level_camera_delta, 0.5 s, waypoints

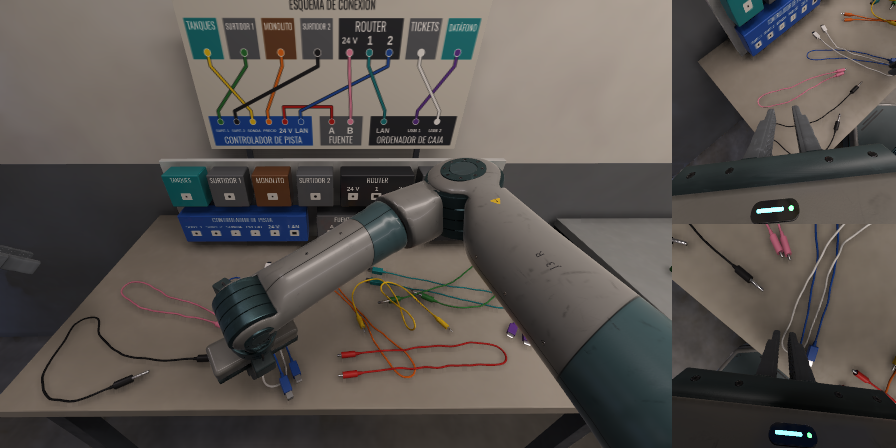R -147 546 275, -14 97 21, 83 0 56, 15. L -553 347 362, 33 82 47, 83 0 -56, 29. Base. Head 0 36. Camera 590, 0 59 81, 100 0 0

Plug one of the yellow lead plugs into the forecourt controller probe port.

R500530500500503500500 L500500500 B500500500
